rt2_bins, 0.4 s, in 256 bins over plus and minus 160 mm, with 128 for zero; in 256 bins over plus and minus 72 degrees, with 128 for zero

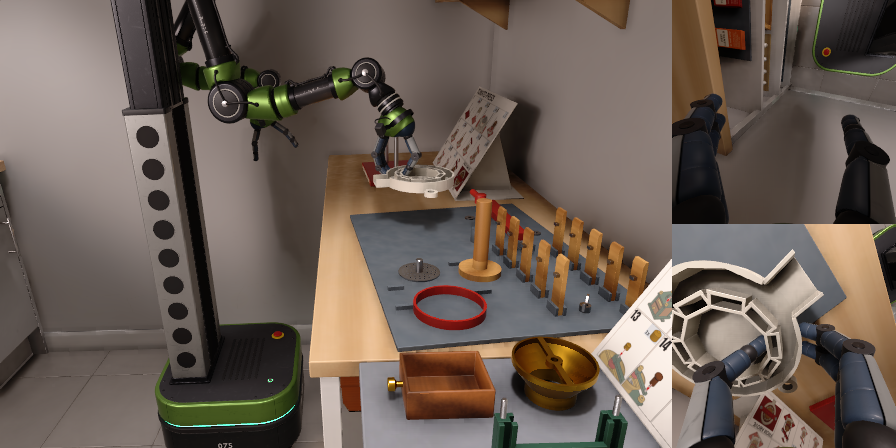R 545 -333 1015, 0 -1 -100, -86 52 0, 30, tips 0 -24 145, 12 23 146, -12 23 146. L 191 220 960, 30 0 -95, -95 0 -30, 126, tips 0 75 145, 12 -74 147, -12 -74 147. Base. Camera 394 -1522 1339, 0 93 -36, 100 -1 -4

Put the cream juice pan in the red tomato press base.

0 132 200 184 128 127 127 223 128 128 128 128 128 128 128 128 128 128 128 128 128 128 128 0 128 128 128 128 128 128 128 128 128 128 128 128
